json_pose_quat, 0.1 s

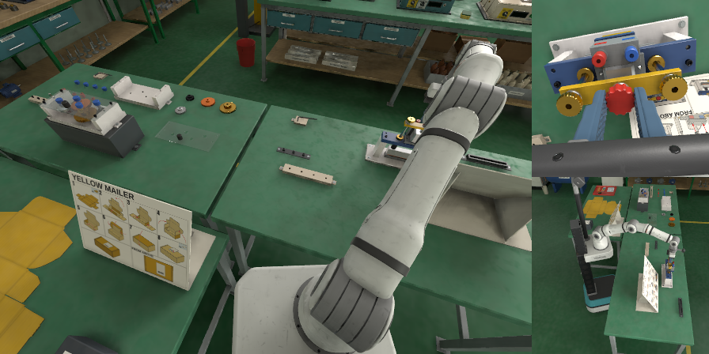R 628 -453 222, 0 0 -100, -44 -90 0, 27. Base. Head -2 53. Camera -3 147 764, 60 -2 -80, -4 -100 0
{"arm": {"position": [0.628, -0.453, 0.222], "rotation": [0.000, 0.974, -0.228, 0.000], "gripper": 0.027}, "base": [0.000, 0.000, 0.000], "head": [-0.036, 0.932]}

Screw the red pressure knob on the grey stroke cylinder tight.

{"arm": {"position": [0.629, -0.453, 0.222], "rotation": [0.000, 0.983, -0.183, 0.000], "gripper": 0.042}, "head": [-0.034, 0.932]}
